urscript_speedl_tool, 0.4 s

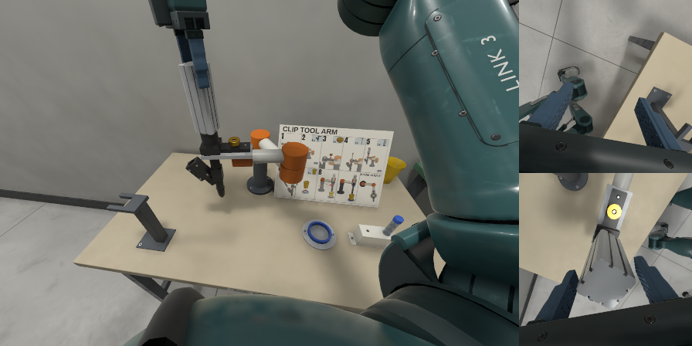R -126 80 386, 0 100 0, 53 0 -84, 70. L -473 271 70, 0 100 1, -5 0 100, 78. Base. Head -22 41. Camera 566, 0 65 76, 100 0 0

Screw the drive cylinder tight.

speedl(in_tool([0.000, 0.001, 0.001, -0.01, -0.01, -2.24]), a=5) # right
rq_move(93) # right
speedl(in_tool([0.000, 0.000, 0.000, 0.00, 0.00, 0.00]), a=5) # left
rq_move(75) # left
set_base([0.000, 0.000, 0.000])
set_head([0.00, 0.00])
